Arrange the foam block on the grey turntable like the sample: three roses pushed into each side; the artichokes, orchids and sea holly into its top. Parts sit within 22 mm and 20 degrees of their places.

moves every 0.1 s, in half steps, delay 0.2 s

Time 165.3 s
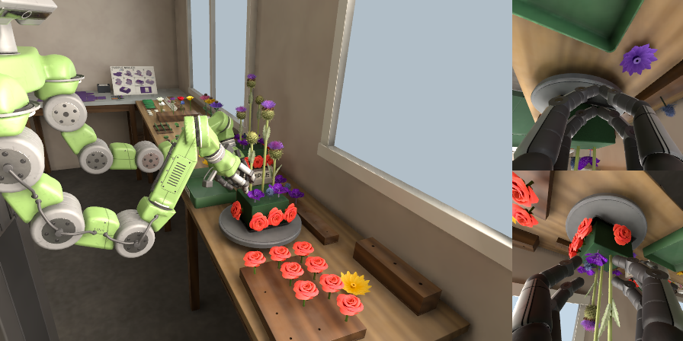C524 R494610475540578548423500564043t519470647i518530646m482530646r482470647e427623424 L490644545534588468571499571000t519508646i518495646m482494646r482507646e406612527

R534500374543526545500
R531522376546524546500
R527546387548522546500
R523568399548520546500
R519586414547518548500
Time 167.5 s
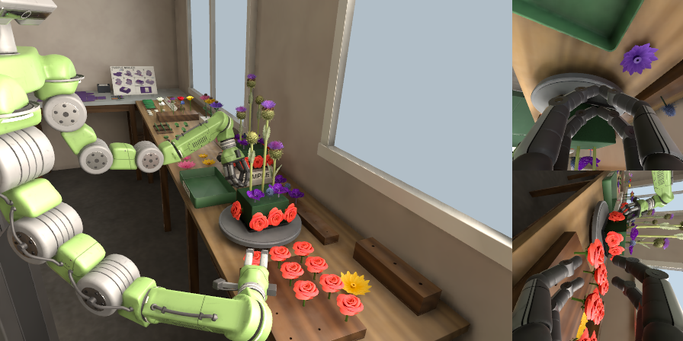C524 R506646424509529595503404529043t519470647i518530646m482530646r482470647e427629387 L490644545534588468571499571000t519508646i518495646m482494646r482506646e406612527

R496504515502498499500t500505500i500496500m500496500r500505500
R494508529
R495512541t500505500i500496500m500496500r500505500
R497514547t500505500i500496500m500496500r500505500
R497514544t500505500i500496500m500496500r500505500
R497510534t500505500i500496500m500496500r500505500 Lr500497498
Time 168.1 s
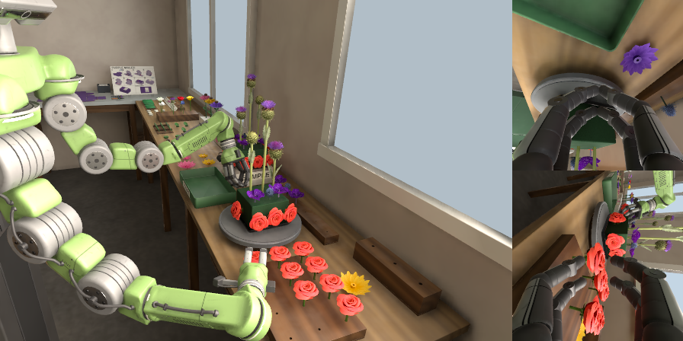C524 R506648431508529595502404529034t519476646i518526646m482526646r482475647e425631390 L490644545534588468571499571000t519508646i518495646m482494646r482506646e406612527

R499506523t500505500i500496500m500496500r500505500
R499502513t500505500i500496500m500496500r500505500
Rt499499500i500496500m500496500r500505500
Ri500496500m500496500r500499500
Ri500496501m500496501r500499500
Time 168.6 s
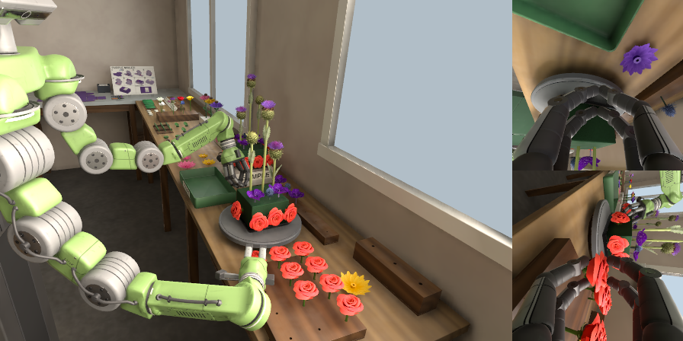C524 R506651438508529595502404529022t519482647i518520646m482520646r482482647e425632392 L490644545534588468571499571000t519508646i518495646m482494646r482507646e406612527

Ri500496500m500496500
Rt500501500i500499500m500499500r500502499
Rt500505499i500496498m500495498r500508498
R498496501t500509497i500491496m500491496r500513495
R498480501t500510497i500488495m500487495r500515495 Li500504499
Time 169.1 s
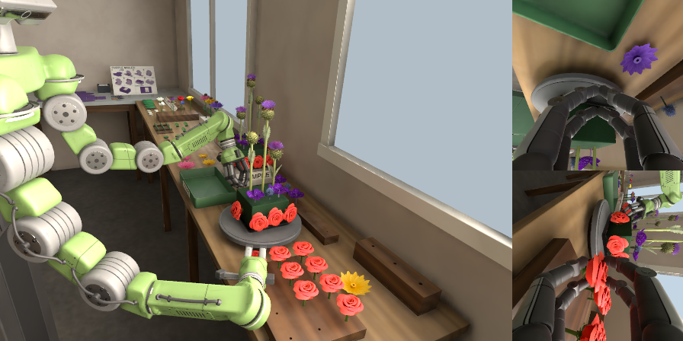C524 R506650438508529595502404529021t518480647i518517647m482517647r482481647e425632393 L490644545534588468571499571000t519508646i518495646m482494646r482507646e406612527

R497460502
R492448506499498498500i500488495
R486446515496492495500r500512496
R469456542489478485500r500511496
R453468571482466479500
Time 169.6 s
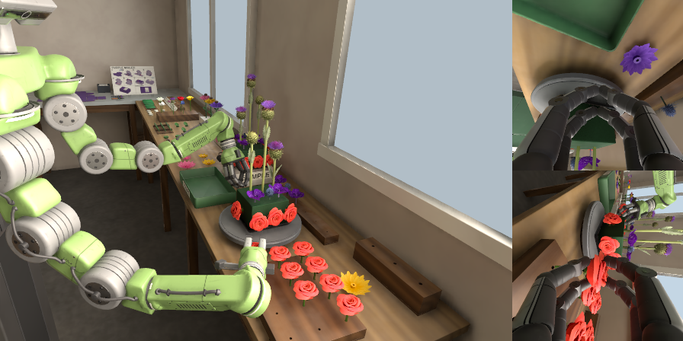C524 R505640440507530595500405530017t518483646i518516646m482516646r482485646e425631393 L490644545534588468571499571000t519508646i518495646m482494646r482507646e406612527

R439474593477456472500
R431474602475452469500
R426474606473450466500
R426474606473448466500
R425476604471448464500
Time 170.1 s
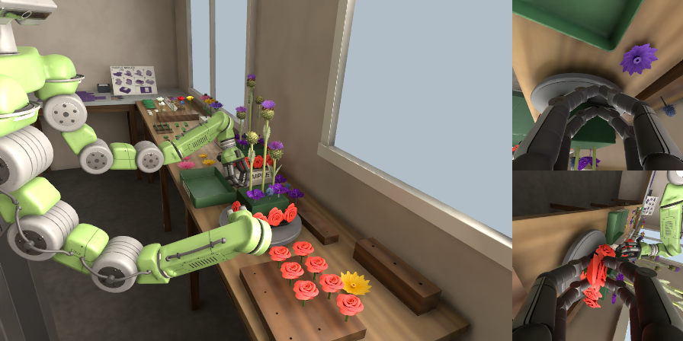C524 R488634464482551584462418542015t519483646i518515645m482514646r482485646e427627405 L491644545534588468571499571000t519508646i518495646m482494646r482507646e406612527

R424478602470450462500
R426484598469452461500
R424490592468454459500
R424500580467458457500
R428510567465462456500t500507497i500490497m500491496r500508497
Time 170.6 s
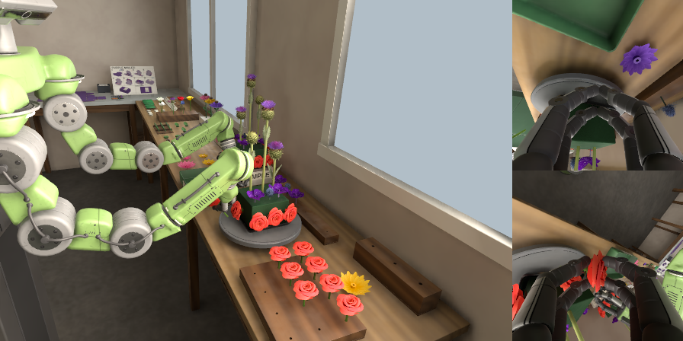C524 R466631492475583550416455532015t519483646i518514645m482514646r482486645e425618425 L490644545534588468571499571000t519508646i518495646m482494646r482507646e406612527

R444524553466464453500e451478555
R466534542469464451500e455496550
R491540536470464452500e468510548 Le503498500
R512544531472464454500e478518545 Le503496500
R528540524476468460500
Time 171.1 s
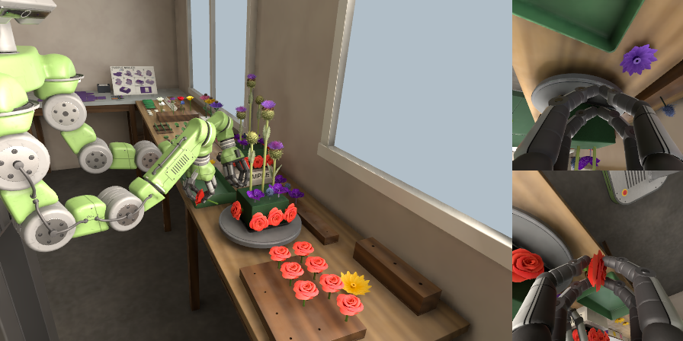C524 R457638504501598519400499509015t519483646i518514646m482514645r482486645e413614440 L490644545534588468570499571000t519508646i518495646m482494646r482507646e406611527

R534534520481474467500
R532526514487480475500
R525518507491484481500
R516508501495492489500
R503502498499498496500
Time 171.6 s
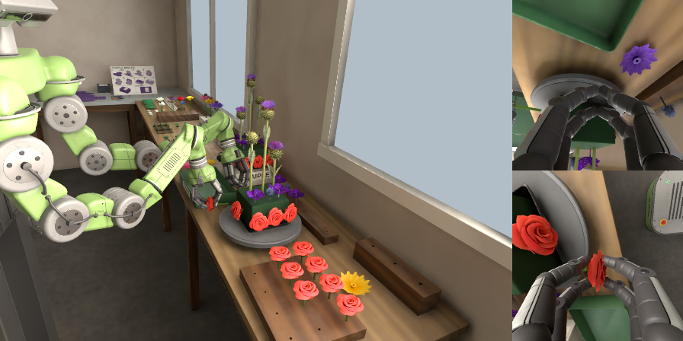C524 R466647510524597505405525483015t519483646i518514646m482513645r482486645e412619448 L490644545534588468570499571000t519508646i518495646m482494646r482507646e406611527

Rt499507497i501490496m501492497r501507498
hold
R500498497
hold
R500498497 Lr500496499
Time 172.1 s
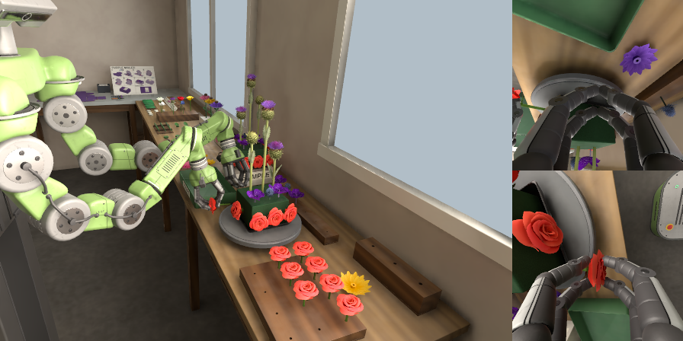C524 R466648510526596505405527482015t519483646i518514645m482513645r482487645e412620448 L490644545534588468571499571000t519508646i518495646m482494646r482507646e406611527

R506494498500504507500i501490496m501492497r501506498
R516492498498508511500
R526492498499506508500i501490496m501492497r501506498
R530496500i501490496m501492497r501506498
R528498502t499508497i501490496m501492497r501506498
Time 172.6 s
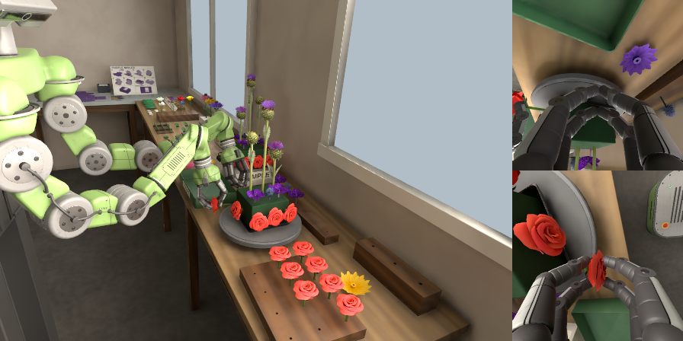C524 R470647510521598503403521486015t519483646i518514645m482513645r482487645e415616450 L490644545534588468570499571000t519508646i518495646m482494646r482507646e406611527

R526498501i501490496m501492497r501506498
R520498500i501489495m501492497r501506498
R514496499i501489496m502491497r502505499
R509498499i502489496m502491497r502505499
Ri502489496m502491497r502505499
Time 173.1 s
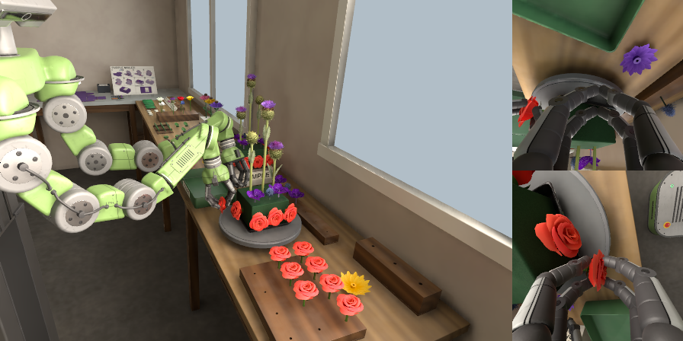C524 R476647511520598503403521486014t519484645i518514645m482514645r482487645e419613451 L490644545534588468570499571000t519508646i518495646m482494646r482507646e406611527

Ri502489495m502491496r502505498
Ri502489495m502491496r502505498
R498498497t499505498i501491496m501493497r501503498
R498498497502498499500t500502499i500497499m500498499r500501499 Li500503498
R498498497502496496500t500499500i500501500m500501500r500500501
R496498495508498487500t500499500i500502500m500502500r500499500
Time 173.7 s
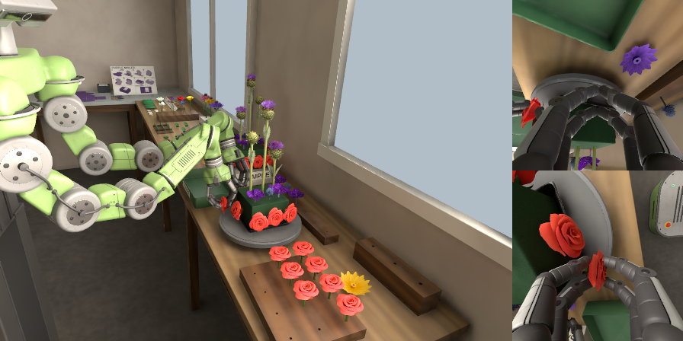C524 R476647511521598504403521486015t518483645i518514645m482514645r482487645e419614451 L490644545534588468571499571000t519508646i518495646m482494646r482507646e406611527

R495496496515500477500t500498500i500502500m500502500r500498500 Li500503499
R493494493523502464500t500497500i500502500m500502500r500497500 Lm500503498
R491490491530504453500t500494500i500506500m500506500r500492500
R491486487532508449500t500489501i500512501m500513501r500486501
R492484486531510450500t500491501i500512501m500514501r500487501
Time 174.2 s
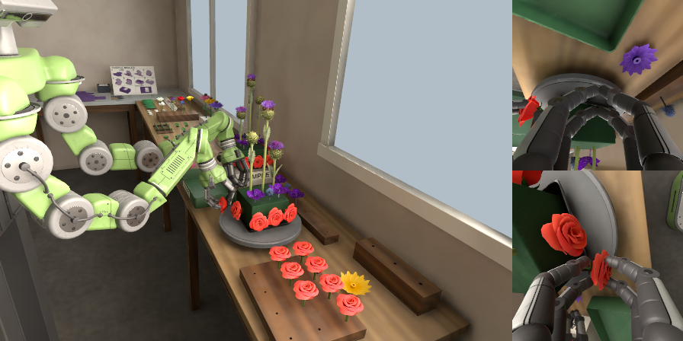C524 R476646511541590516410543489023t519480646i518519646m482518646r482484646e409627443 L490644545534588468571499571000t519508646i518495646m482494646r482506646e406611527

R495490489521506468500i500507501m500510501
R496494495m500503500
Rm500499500
Rr500499500
R499500498500500497500i500499500m500498500 Li500504499
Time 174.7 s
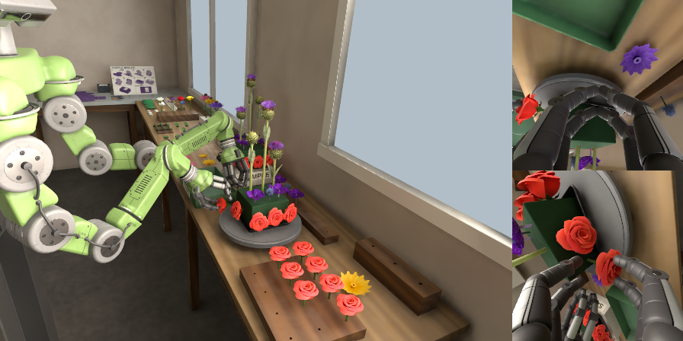C524 R475642509565571528426567504044t519471647i518531647m482532647r482471647e400636434 L490644545534588468571499571000t519508646i518495646m482493646r482506646e406611527

R505500496509504486500
R509500496518508474500i500498500m500497500
R516498495517508475500i500497499 Li500504498
R523498498509504486500m500496499
R526498501504502492500i500496499m500495499
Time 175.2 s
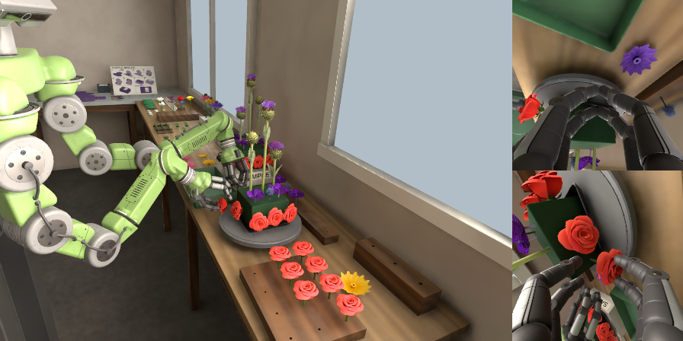C524 R477642509573561531434574511045t519471647i518532647m482533647r482470647e397640429 L490644545534588468571499571000t519508646i518495646m482493646r482506646e406611527

R526500501502502496500i500495499m500494499
R523498501m500494499
R519498499i500495499m500494499
Ri500494500m500493499
hold
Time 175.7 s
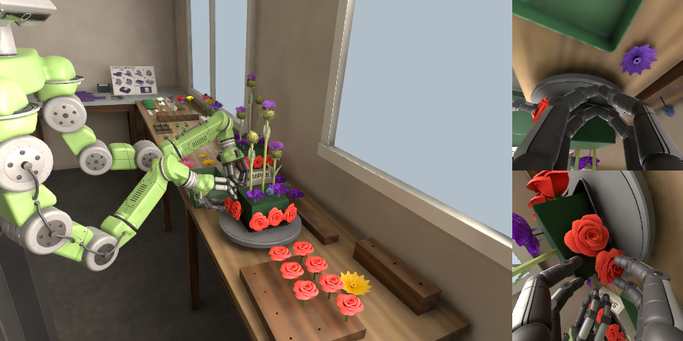C524 R482642510576556532437576514045t519471647i518532646m482532647r482470647e398640430 L490644545534588468570499571000t519508646i518495646m482493646r482506646e406611527

hold
Rm500494500r500499500 Li500503499
hold
hold
hold
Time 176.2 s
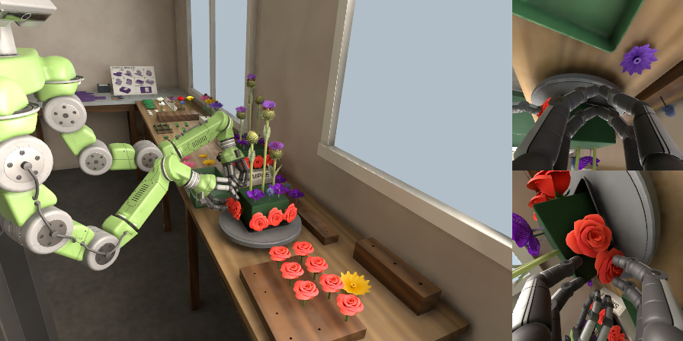C524 R482642510576556532437577515042t519471647i518529647m482530647r482471647e398640430 L490644545534588468571499571000t519508646i518495646m482493646r482506646e406611527

R486492491m500495499
R470482482501506502500
R476466463505520506500i500502500m500499500
R494448440508536514500i500503500m500504500
R511434423514548522500
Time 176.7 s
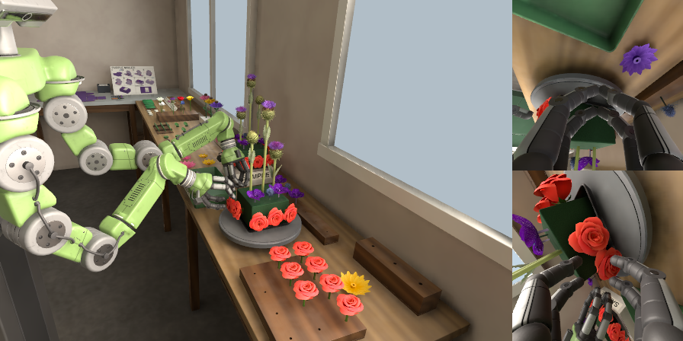C524 R479638506577557528437575520040t519471647i518527646m482525646r482470646e397640429 L491644545534588468571499571000t519508646i518495646m482493646r482506646e406611527

R523428412519558526500i500502500m500504500 Lm500504499
R533426402522562526500
R539426397524562527500
R545430395530560528500
R551436394533558525500
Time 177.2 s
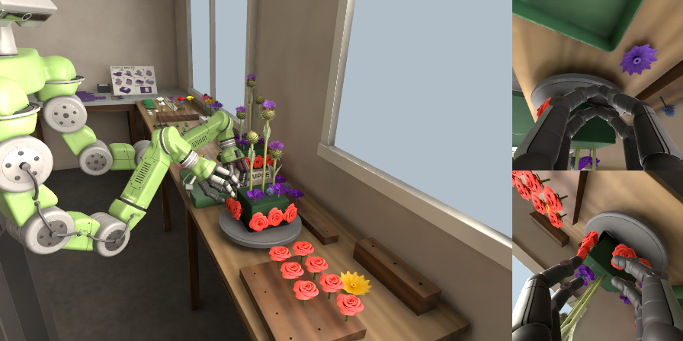C524 R485621482570571502443554563043t519471647i518530646m482530646r482470646e407629436 L490644545534588468571499571000t519508646i518495646m482493646r482506646e406611527

R560448395540554521500e557432466 Le503502500
R567460395546552516500
R573480400553546511500
R577498402556540506500
R574512404560536501500
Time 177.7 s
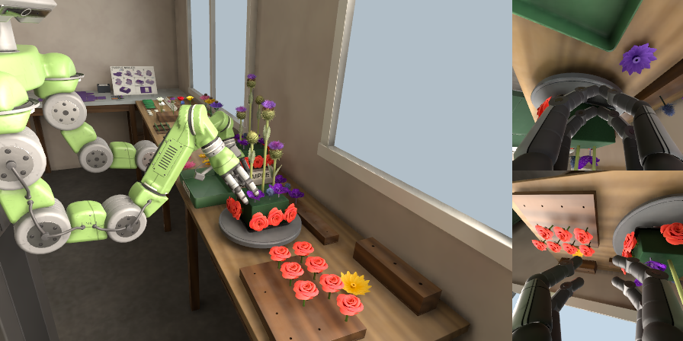C524 R501610455556583503476512596043t519471647i518530646m482530646r482470646e422615426 L490644545534588468571499571000t519508646i518495646m482493646r482506646e406611527

R563528407562534500500
R553542410563532501500
R545550408564530503500
R537560409564528503500
R533566409564528503500
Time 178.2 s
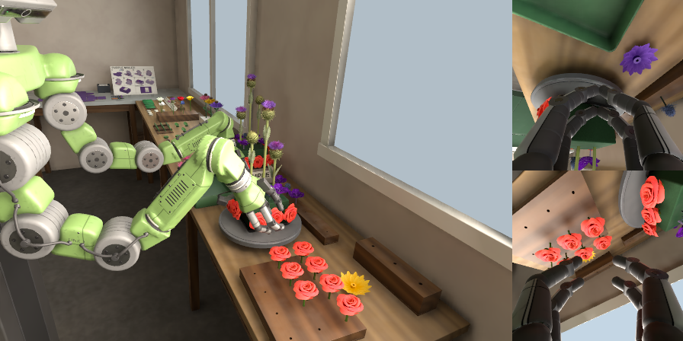C524 R518618431558575532508456589043t519471647i518530646m482530646r482470646e424622405 L490644545534588468571499571000t519508646i518495646m482493646r482506646e406611527

R527570411564526503500
R522572415561524503500
R518568423554522503500
R512558435547520503500
R508546450538516502500
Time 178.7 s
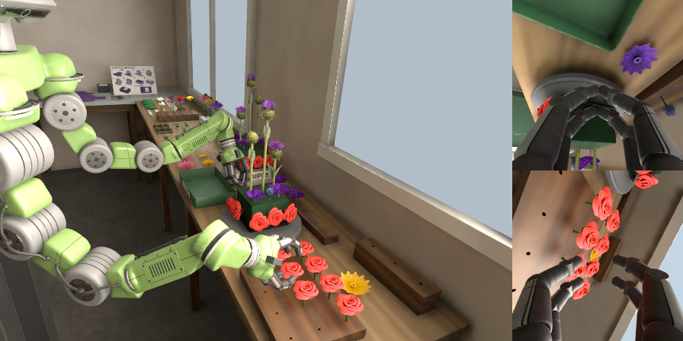C524 R526636409566552554527416547043t519471647i518530646m482530646r482470646e415632392 L490644545534588468571499571000t519508646i518495646m482493646r482506646e406611527

R504536465527512500500
R500520480514506499500 Li500504498
hold
R498498501 Lr500497498
hold
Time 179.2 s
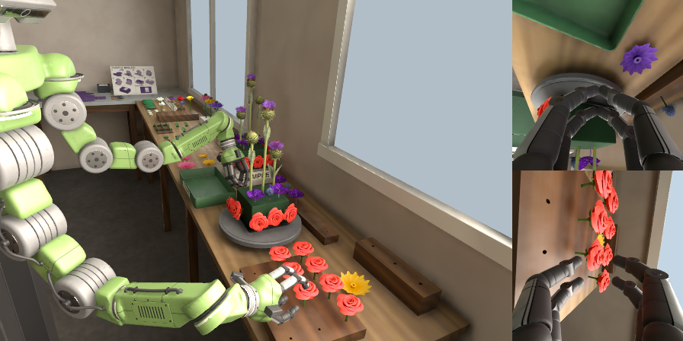C524 R528644400570540559531408525043t519471647i518530646m482530646r482470647e413634389 L490644545534588468571499571000t519508646i518495646m482493646r482506646e406611527

hold
Lr500497499
R500500503t500503500i500497500m500498500r500503500
R507506513t500505500i500495500m500496500r500505500
R518512524
R526516533498500501500t500505500i500495500m500496500r500505500
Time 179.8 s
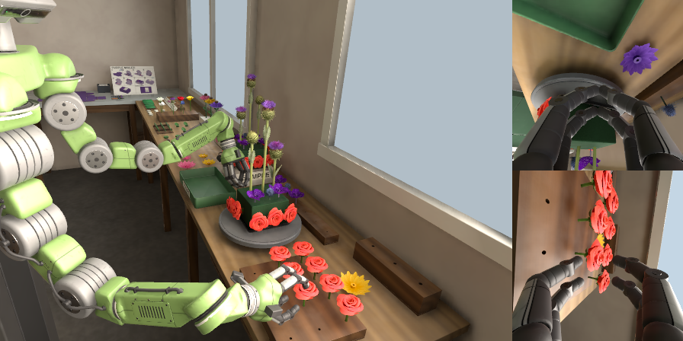C524 R529644402570540559531409526039t519473647i518528646m482529646r482472646e413634390 L490644545534588468571499571000t519508646i518495646m482494646r482507646e406611527

R530520535t500505500i500495500m500496500r500505500 Li500503499
R528518529500500500500t500505500i500495500m500496500r500505500
R522516524t500505500i500495500m500496500r500505500
R515508514t500505500i500495500m500496500r500505500
R509504509t500505500i500495500m500496500r500505500
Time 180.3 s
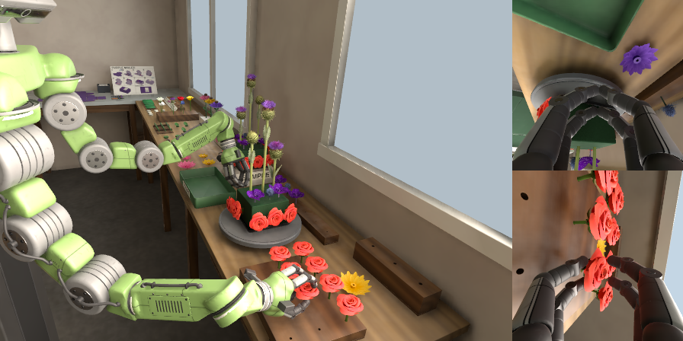C524 R537650410570541559532409526024t519481646i518521646m482523646r482479646e418633391 L491644545534588468571499571000t519508646i518495646m482494646r482507646e406611527

Rt500505500i500495500m500496500r500505500
Rt500505500i500495500m500496500r500505500
Rt500499500i500498500m500496500r500502500
Rt500501499m500499500
Rt500505498i500493497m500495498r500506497
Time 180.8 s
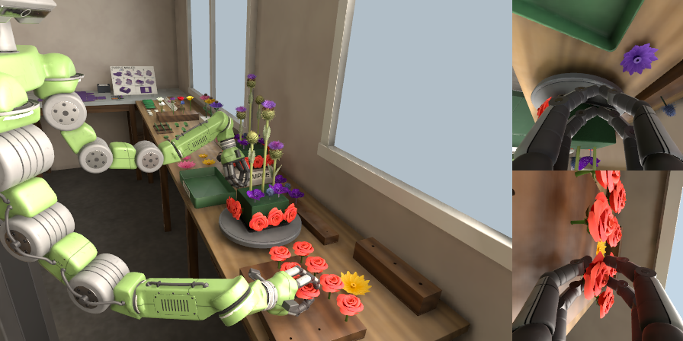C524 R538650411570541559532409526015t519485647i518516647m482518646r482484647e419633392 L490644545534588468571499571000t519508646i518495646m482494646r482507646e406611527

Rt500509497i500489496m500491497r500512496
R497494500i500490496m500492497r500510496
R497476500t500506498
R496456501m500492497r500508497
R494440505496494498500
